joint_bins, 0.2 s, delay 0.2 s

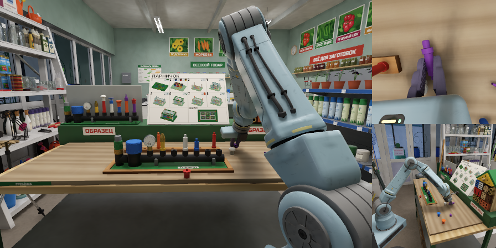R joints 25 36 -33 105 52 30 112, 453 -432 45, 35 -31 -88, -64 -77 1, 13. Torso joints 449. Base. Camera 42 324 288, 67 -72 -18, -73 -69 0

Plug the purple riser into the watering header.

109 134 107 111 70 182 142 23 128 128 128 128
